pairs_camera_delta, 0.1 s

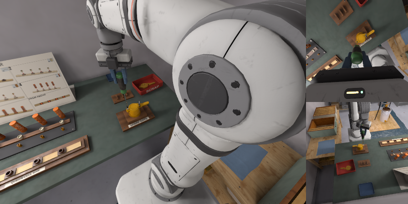R -132 -89 486, 1 68 73, 100 4 -4, 29. Camera 562, 0 -68 -73

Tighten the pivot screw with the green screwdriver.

position x=-1 y=+1 z=+3 rotation rx=-0.1 ry=-16.6 rz=-17.3 grip=-28
